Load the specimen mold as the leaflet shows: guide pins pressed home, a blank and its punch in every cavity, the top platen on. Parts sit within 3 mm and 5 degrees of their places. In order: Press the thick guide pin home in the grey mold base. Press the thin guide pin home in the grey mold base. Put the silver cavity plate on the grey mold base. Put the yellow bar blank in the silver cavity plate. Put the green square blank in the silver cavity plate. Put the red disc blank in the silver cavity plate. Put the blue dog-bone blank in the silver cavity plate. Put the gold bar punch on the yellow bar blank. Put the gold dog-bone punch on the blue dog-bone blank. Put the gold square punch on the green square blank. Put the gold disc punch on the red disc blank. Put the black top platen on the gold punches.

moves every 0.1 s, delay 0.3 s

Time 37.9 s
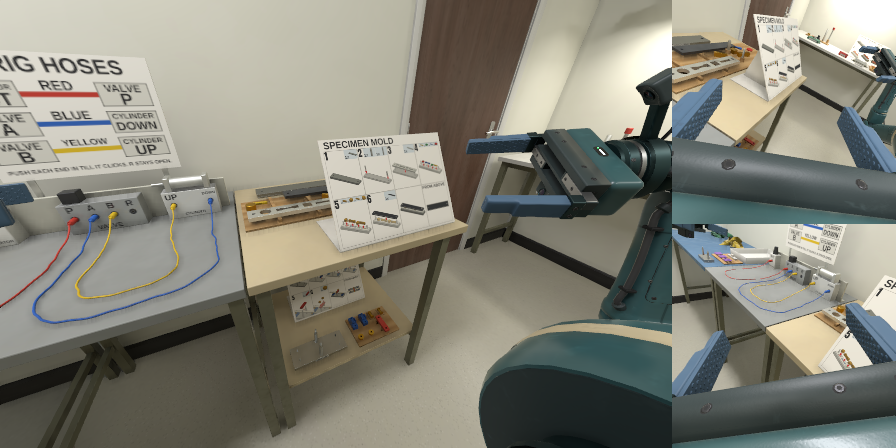C530 R542518322403510524519463591110e598586293 L424518296567508573574487434110e385584232

hold
R500498500 L500498500
R500494500e500494500 L500494500e500494500
R500488500e499488500 L500489500e500488499
R500483500e499483499 L500483500e501483499
R500479500e500479500 L500479500e500479500
R500475500e502475501 L500474500e498475502
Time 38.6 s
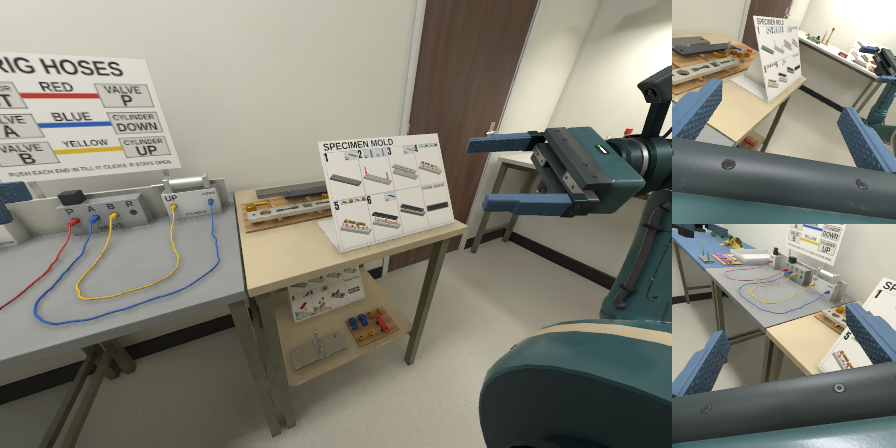C530 R542517322403510524519463591110e598586293 L424517296567508573574487434110e385585232

R500475500e502476502 L500475500e498476502
R500477500e501477501 L500477500e499477501
R500479500e500479500 L500479500e500479500
R500479500e500479500 L500479500e500480500
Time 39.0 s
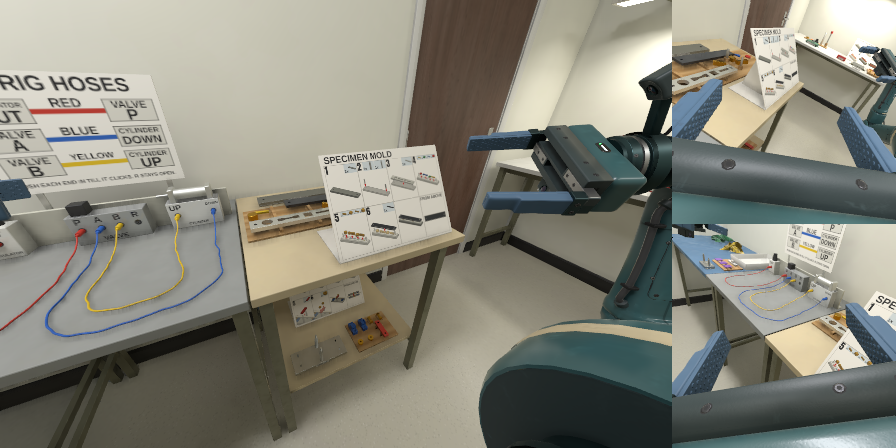C530 R542516322403510524519463591110e598586294 L424516296567508573574487434110e385585232

R500479500e500480500 L500480500e500480500
R500481500e500481499 L500481500e501481499
R500481500e499481499 L500481500e501481499
R500479500e500479500 L500479500e500479500
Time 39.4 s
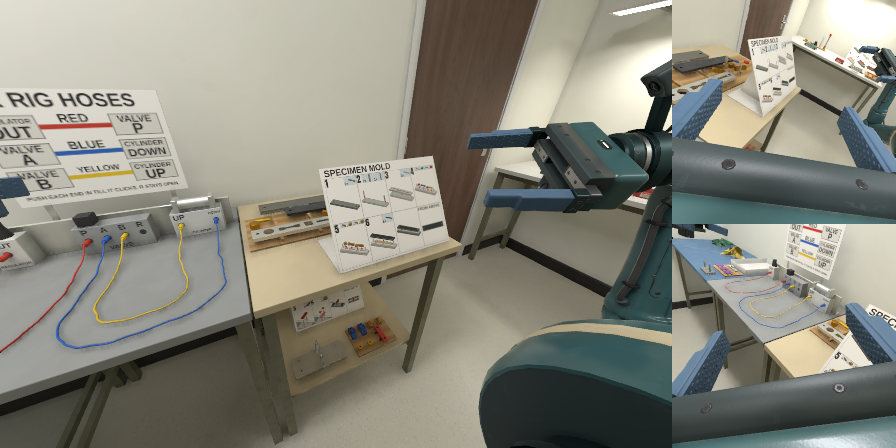C530 R542516322403510524519463591110e599585294 L424516296567508573574487434110e385584233

R500480500e500480500 L500479500e500479500
R500480500e500480500 L500479500e500479500
R500480500e500480500 L500480500e500480500
R500480500e500480500 L500481500e500481500
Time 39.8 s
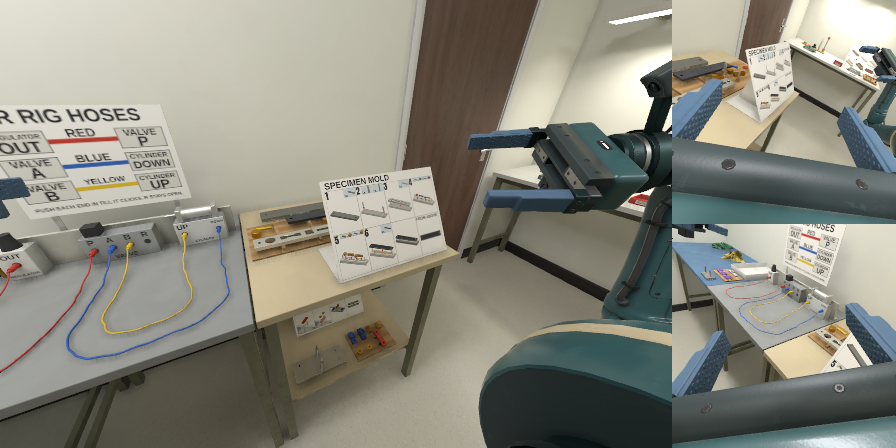C530 R542516322403510524519463591110e599585294 L424516296567508573574487434110e385584233

R500480500e500480500 L500480500e500480500
R500482500e499482499 L500482500e501482499
R500486500e497486498 L500486500e503485497
R500492500e497492498 L500492500e502491497
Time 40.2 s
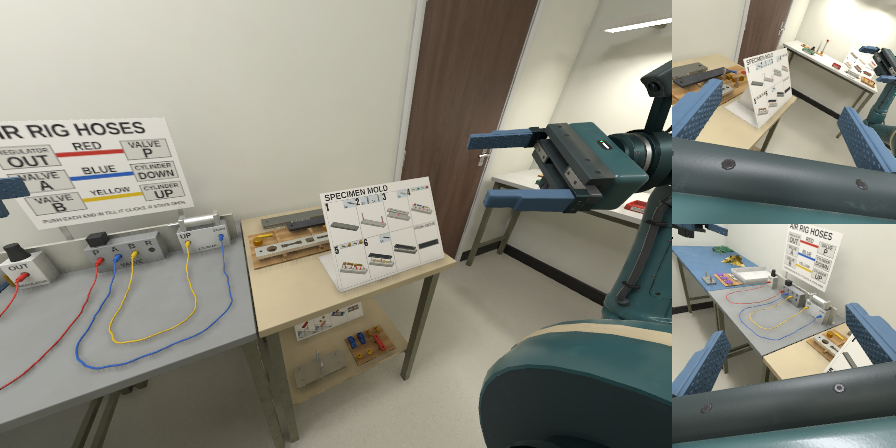C530 R542516322403510524519463591110e599585294 L424516296567508573574487434110e385584233

L500497500
hold
hold
hold
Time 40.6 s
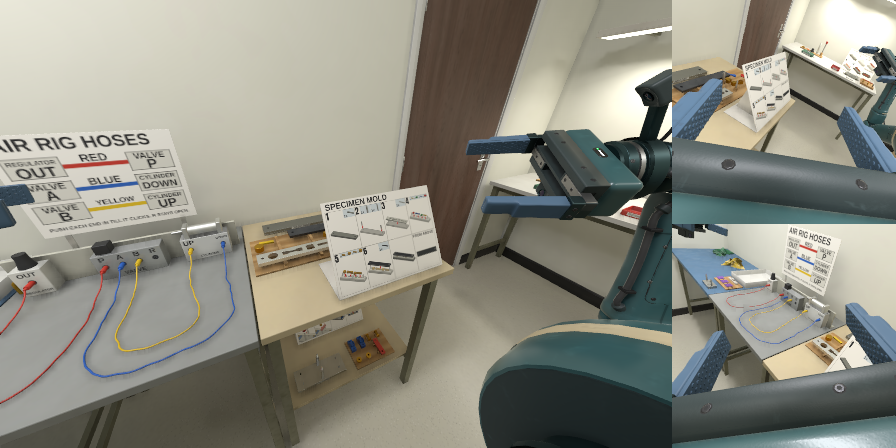C530 R542518322403510524519463591110e598586293 L424518296567508573574487434110e385585232

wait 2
B500499501
B499497502
B499494503
B498492504
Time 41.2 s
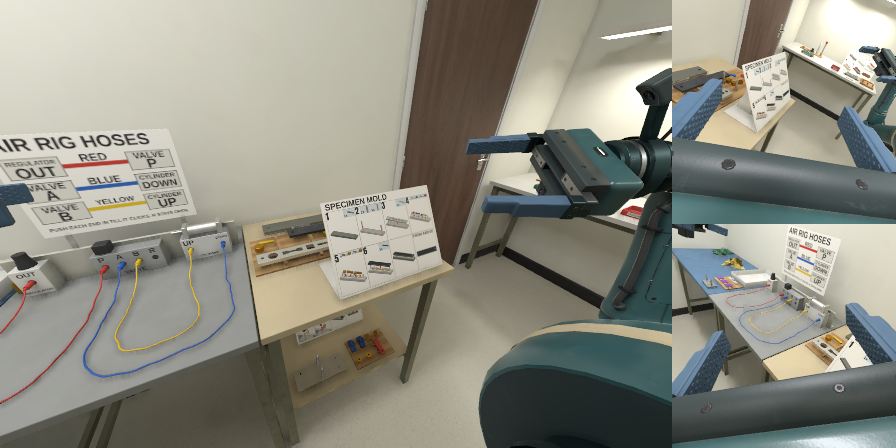C530 R542518322403510524519463591110e598586293 L424518296567508573574487434110e385584232

B498491505
B498489506
B497487507
B496485508
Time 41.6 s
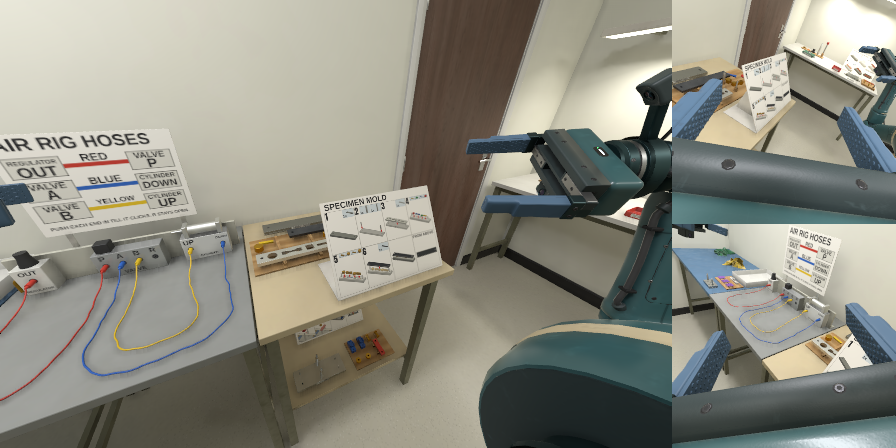C530 R542518322403510524519463591110e597586293 L424518296567508573574487434110e385584232

B496483509
B496481510
B496480511
B495478513
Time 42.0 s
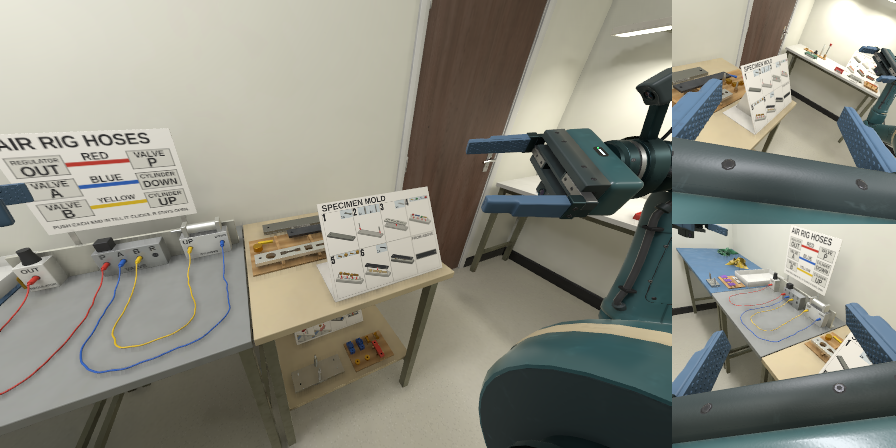C530 R542518322403510524519463591110e597586293 L424518296567508573574487434110e384584232

B495476513
B495474514
B494473515
B494472516
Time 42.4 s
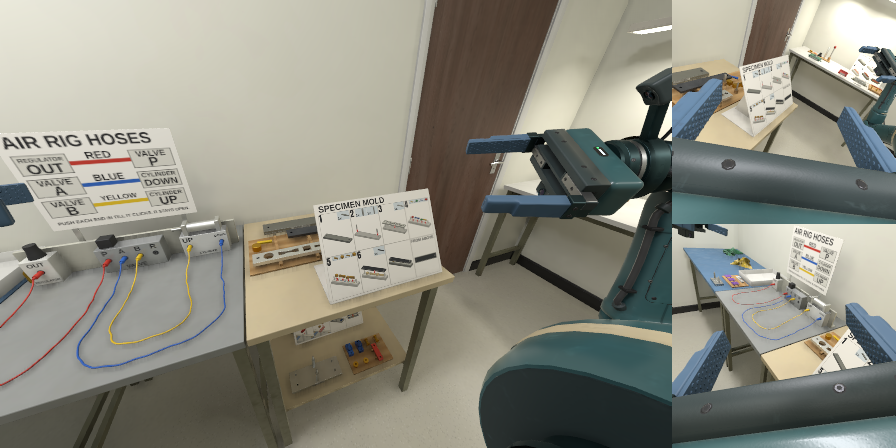C530 R542518322403510524519463591110e597586292 L424518296567508573574487434110e384584232

B494471516
B494469517
B493467518
B493466518
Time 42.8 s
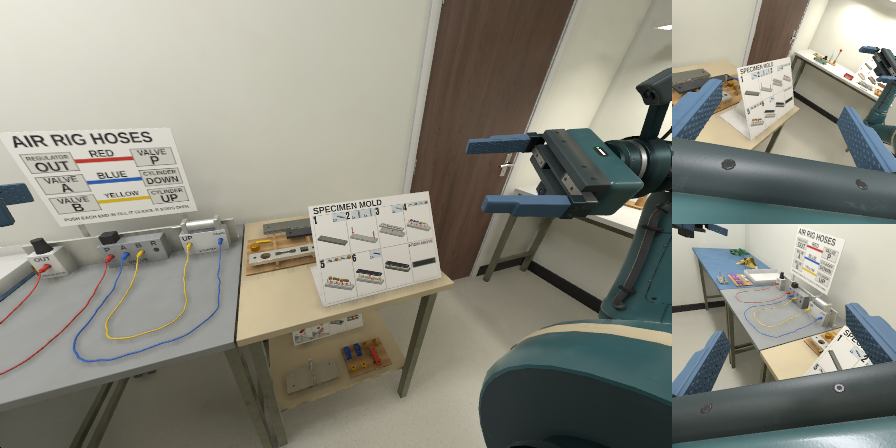C530 R542518322403510524519463591110e597586292 L424518296567508573574487434110e384584232

B492465519
B492465520
B493464520
B493463520
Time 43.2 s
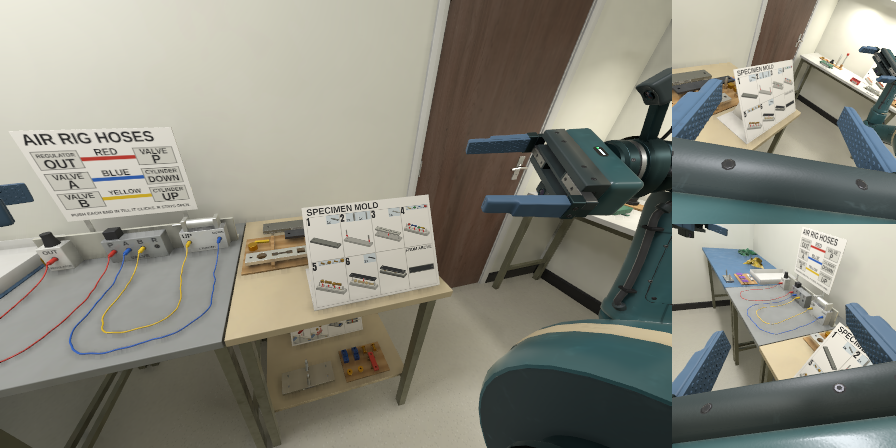C530 R542518322403510524519463591110e596586292 L424518296567508573574487434110e383584232

B492462521
B492462521
B492461521
B492461521
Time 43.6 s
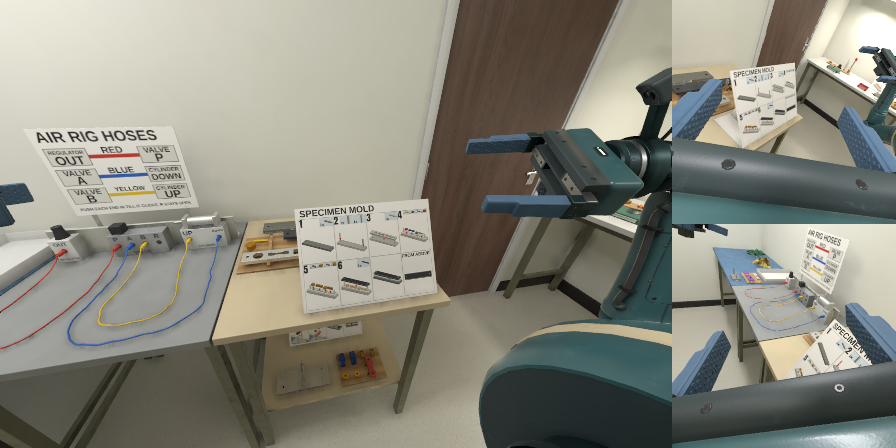C530 R542518322403510524519463591110e596586292 L424518296567508573574487434110e383584232

B492461521
B492460522
B491459522
B491460522
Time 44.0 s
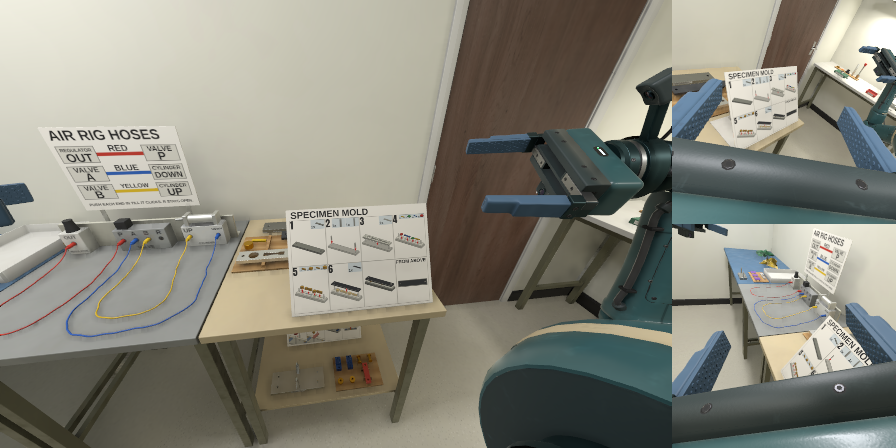C530 R542518322403510524519463591110e596586292 L424518296567508573574487434110e383584232

B492461522
B492461522
B492461521
B492461521
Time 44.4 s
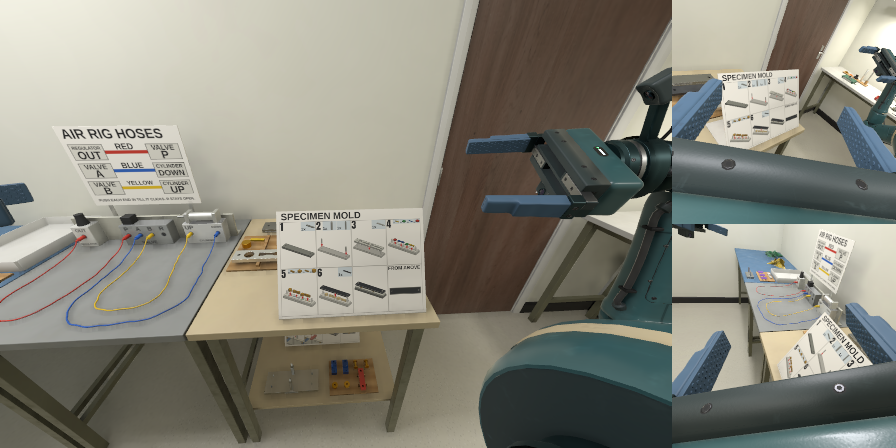C530 R542518322403510524519463591110e596586292 L424517296567508573574487434110e383584232

B492461521
B492462521
B492463520
B493464520
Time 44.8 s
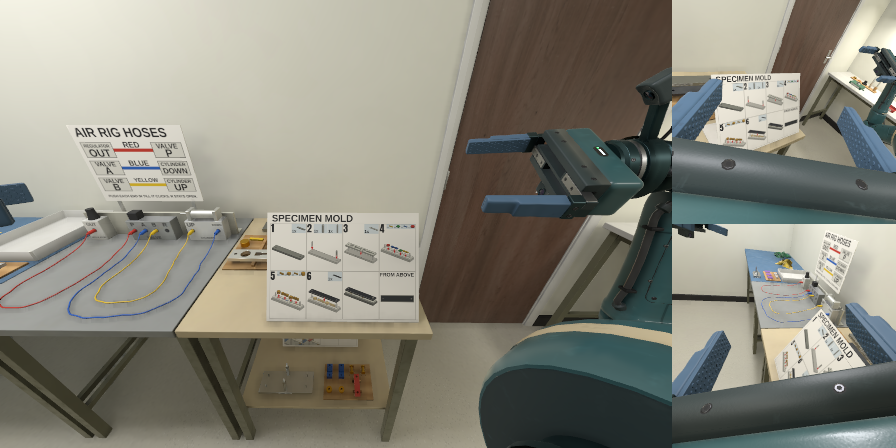C530 R542518322403510524519463591110e596586292 L424517296567508573574487434110e383584232

B493465519
B493466519
B493467518
B493468518
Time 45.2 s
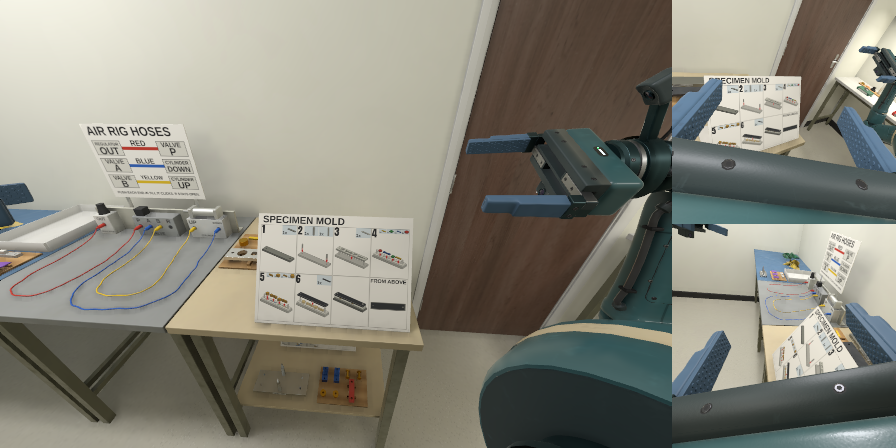C530 R542518322403510524519463591110e596586292 L424518296567508574574487434110e383584232

B493470516
B494471516
B494472516
B494473515
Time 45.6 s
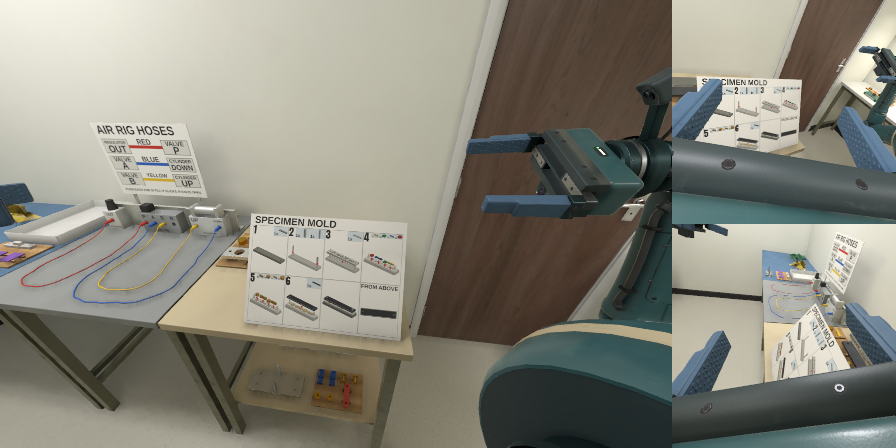C530 R542518322403510524519463591110e596586292 L424518296567508573574487434110e383584232

B495475513
B495477512
B495478512
B496480511
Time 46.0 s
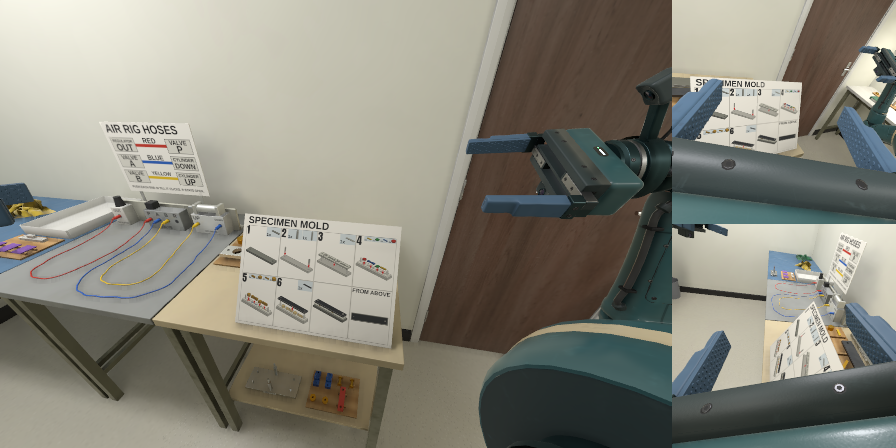C530 R542518322403510524519463591110e597586292 L424518296567508573574487434110e384584232

B496482510
B497484509
B497485508
B497487507
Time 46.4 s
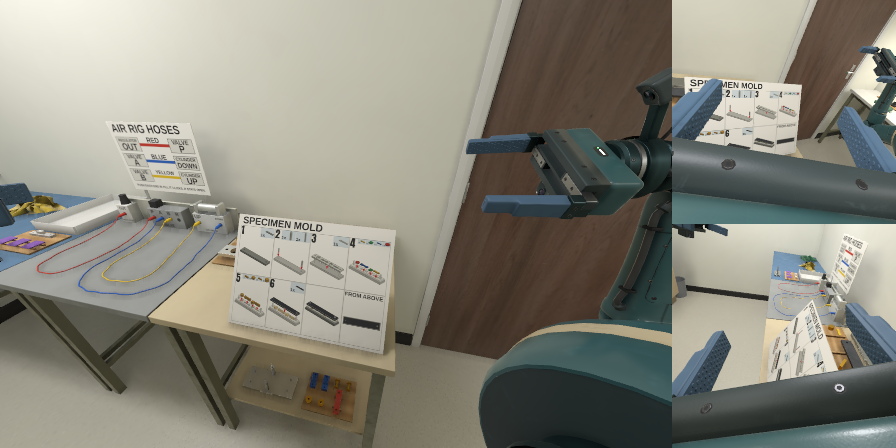C530 R542518322403510524519463591110e597586293 L424517296567508573574487434110e384584232

B497490506
B498492505
B499494504
B499495502
